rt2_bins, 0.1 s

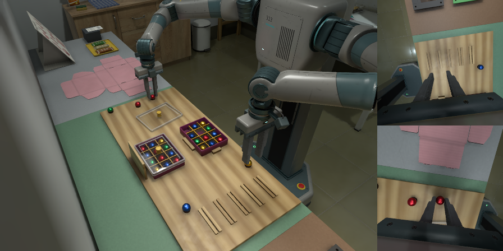R 539 -390 41, 0 0 -100, -100 0 0, 28. L 511 307 183, 0 0 -100, 100 0 0, 41. Base. Camera 965 698 791, -39 -66 -64, -85 53 -3

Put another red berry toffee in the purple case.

0 128 129 135 128 128 128 212 128 128 128 128 128 128 172 128 128 128
